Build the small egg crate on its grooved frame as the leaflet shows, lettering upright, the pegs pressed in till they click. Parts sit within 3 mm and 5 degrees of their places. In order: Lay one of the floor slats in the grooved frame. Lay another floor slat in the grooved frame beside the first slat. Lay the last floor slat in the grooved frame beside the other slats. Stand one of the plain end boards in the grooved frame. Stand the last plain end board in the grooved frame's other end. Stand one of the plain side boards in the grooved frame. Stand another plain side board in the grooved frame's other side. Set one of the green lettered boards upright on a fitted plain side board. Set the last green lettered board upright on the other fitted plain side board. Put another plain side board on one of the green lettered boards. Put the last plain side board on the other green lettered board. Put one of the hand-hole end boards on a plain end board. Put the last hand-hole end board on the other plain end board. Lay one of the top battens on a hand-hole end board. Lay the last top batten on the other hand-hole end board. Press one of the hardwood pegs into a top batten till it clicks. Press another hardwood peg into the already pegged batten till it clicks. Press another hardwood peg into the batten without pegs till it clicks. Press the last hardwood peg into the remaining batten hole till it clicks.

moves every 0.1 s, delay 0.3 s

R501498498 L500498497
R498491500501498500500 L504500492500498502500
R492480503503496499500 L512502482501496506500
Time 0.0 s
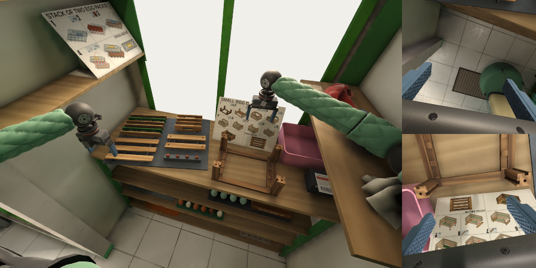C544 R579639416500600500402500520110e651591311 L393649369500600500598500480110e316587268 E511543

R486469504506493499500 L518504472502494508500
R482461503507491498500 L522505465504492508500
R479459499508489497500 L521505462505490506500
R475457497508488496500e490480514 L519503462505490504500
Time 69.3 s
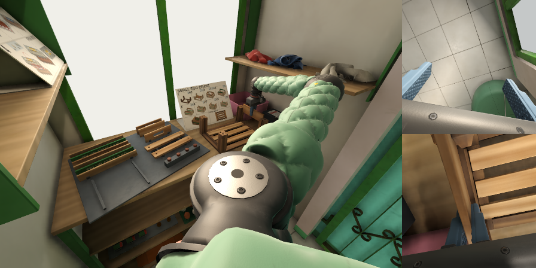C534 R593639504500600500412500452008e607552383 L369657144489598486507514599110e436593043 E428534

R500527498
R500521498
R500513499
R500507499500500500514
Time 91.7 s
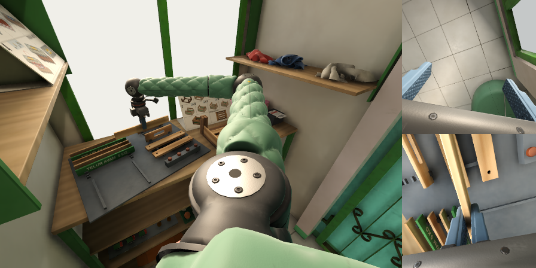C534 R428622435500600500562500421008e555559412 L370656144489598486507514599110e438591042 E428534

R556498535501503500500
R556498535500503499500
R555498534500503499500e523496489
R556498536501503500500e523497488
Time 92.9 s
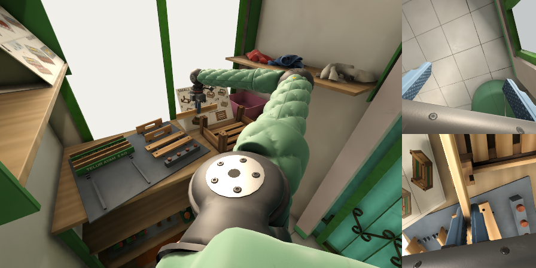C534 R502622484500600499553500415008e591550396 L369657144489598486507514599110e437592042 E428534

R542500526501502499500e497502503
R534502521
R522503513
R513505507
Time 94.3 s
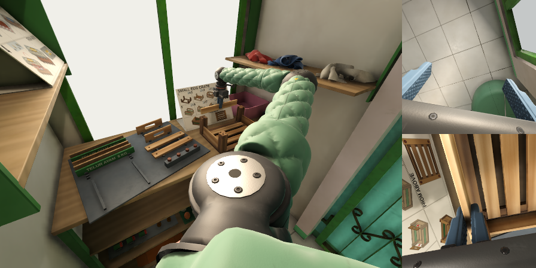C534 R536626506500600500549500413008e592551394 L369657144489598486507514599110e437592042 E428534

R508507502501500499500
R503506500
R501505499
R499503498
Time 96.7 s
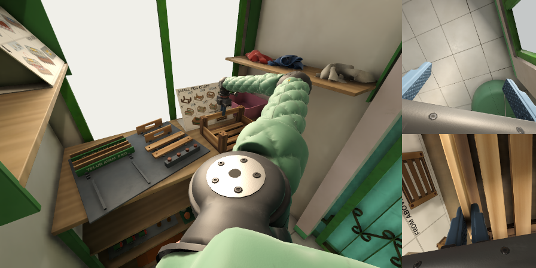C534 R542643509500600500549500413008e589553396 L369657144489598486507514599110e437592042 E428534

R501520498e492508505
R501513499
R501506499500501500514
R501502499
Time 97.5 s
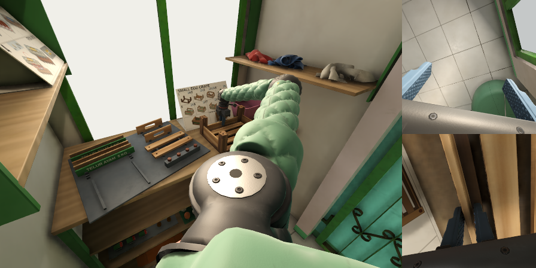C534 R543660509500600500548500412023e584557400 L369657144489598486507514599110e437592042 E428534

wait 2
R500483499
R500466499
R501452499
R501443498500500500518
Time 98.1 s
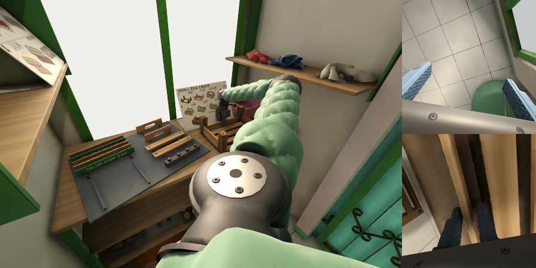C534 R543660509500600500548500412022e584557400 L369657144489598486507514599110e437592042 E428534

R496439496
R489441493
R470458484500499500500e504496497
R452475475500498500500e500501500
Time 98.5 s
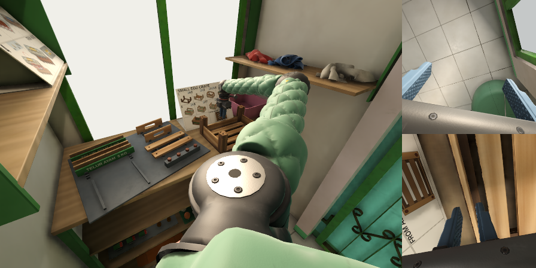C534 R542642509500600500548500412022e589553396 L369657144489598486507514599110e437592042 E428534

R443488470
R441494468500498500500
R443498469500498501500
R441499468499498501500
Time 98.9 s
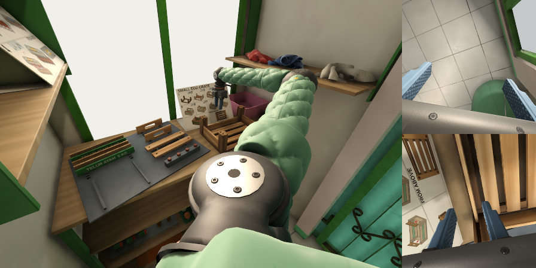C534 R533625505500600500549500413040e592551395 L369657144489598486507514599110e437592042 E428534

R443498469499498500500
R441498468500497500500
R444499469
R442498468500498501500e475509514
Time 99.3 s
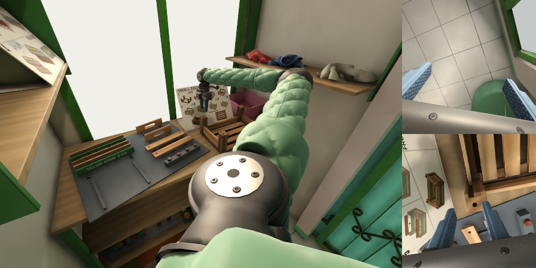C534 R506623490500600500551500414040e589550397 L369657144489598486507514599110e437592042 E428534

R443498469499497501500e472512515
R443498469499497500500
R443498469500498500500
R442499468500498500500
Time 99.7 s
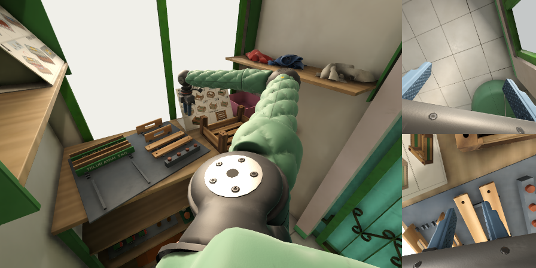C534 R480623477500600501554500416040e580552402 L370657144489598486507514599110e437592042 E428534

R441498468500497501500
R442498469500497501500
R443498469500498500500
R441498468500498500500
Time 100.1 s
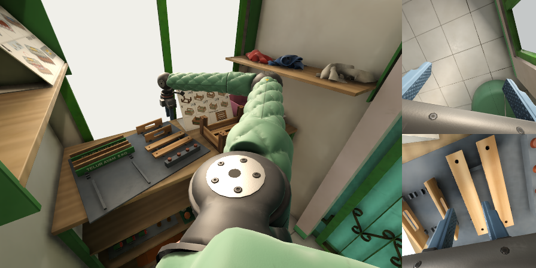C534 R458624466500600500557500418040e567556408 L370657144489598486507515599110e437592042 E428534

R442498468500497500500
R444497469
R443498469500498501500
R443498469500498501500e444508506
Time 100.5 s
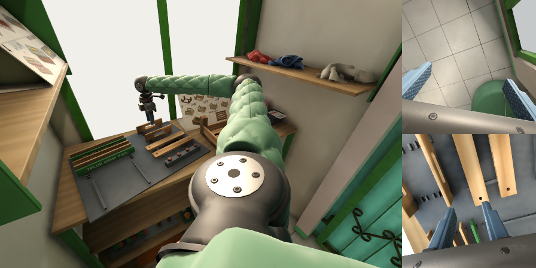C534 R429624451500600500560500420040e550560413 L370657144489598486507515599110e438592042 E428534

R442498468500497500500e443507503
R443497469e440506501
R444502469500498500500
R448505472
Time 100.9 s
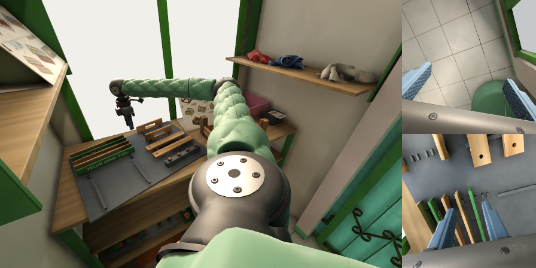C534 R404624439500600500563500422040e529564417 L370657144489598486507515599110e438591042 E428534

R458511477501499501500
R471518484
R485519490500499500500
R495516496
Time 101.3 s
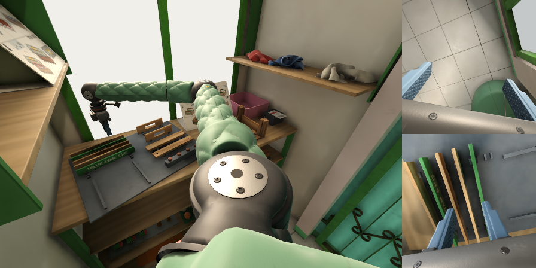C534 R380625426501600500565499424040e507567416 L371657144489598486507514599110e438591042 E428534

R499509498
hold
hold
R501498500
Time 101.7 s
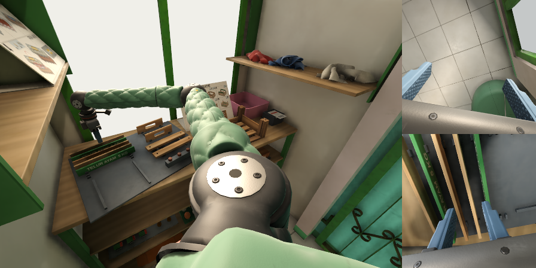C534 R372633422501600500566500425040e498570415 L371657144489598486507514599110e439591042 E428534

hold
hold
hold
R502499501
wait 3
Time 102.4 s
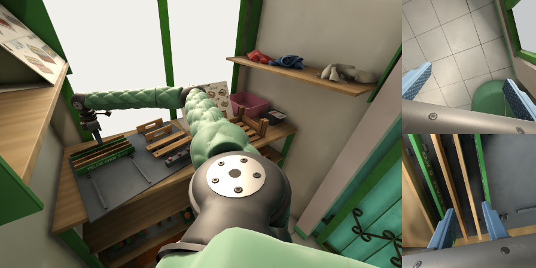C534 R372634422500600500566500425040e498570415 L371657144489598486507514599110e439591042 E428534

R501512500500500501483
R501526500
R502536500e492509498
R501537500e491511497
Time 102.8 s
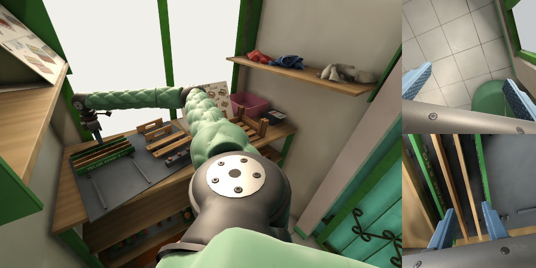C534 R372634422500600500566500425040e498570415 L371657144489598486507514599110e438591042 E428534

R502535500e491513497
R502530499
R501525499
R501519499
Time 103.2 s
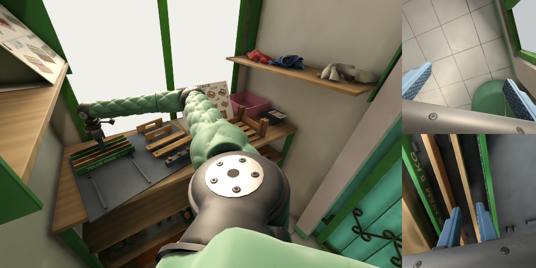C534 R372648422500600500566500425023e497574415 L371657144489598486507514599110e438591042 E428534

R500511499
R501507499
hold
hold
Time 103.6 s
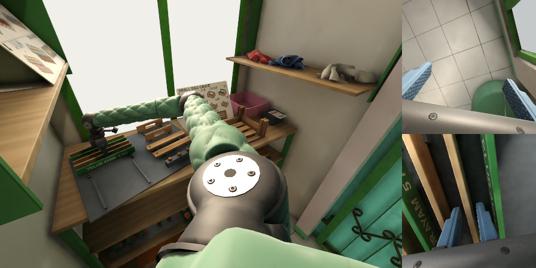C534 R372660422500600500566500425023e496578414 L371657144489598486507514599110e439591042 E428534

R500498500500500500477
hold
hold
hold
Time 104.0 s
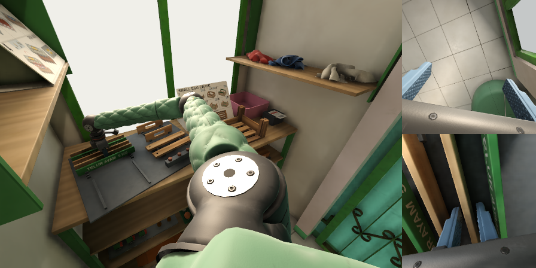C534 R372662422500600500566500425023e496579414 L371657144489598486507514599110e439591042 E428534

hold
hold
hold
hold
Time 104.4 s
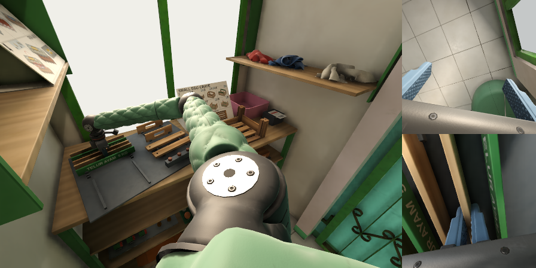C534 R372662422500600500566500425009e496579414 L371657144489598486507514599110e438591042 E428534

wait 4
R500486499
R501472499
R501459499
R503450500e500484502
R509443501e505481503
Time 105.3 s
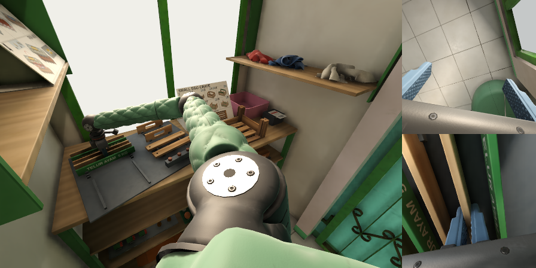C534 R372662422500600500566500425008e496578414 L371657144489598486507514599110e439591042 E428534

R518440503e513481504
R532448506500501500500
R546458510500502499500
R557474512
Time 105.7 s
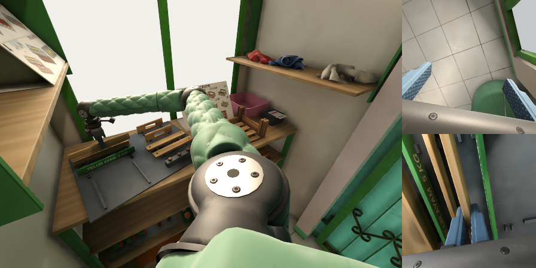C534 R374641422500600500566501425008e500572415 L371657144489598486507514599110e439591042 E428534

R562487513499502500500
R564495514
R564498513500502500500
R563499512500502499500
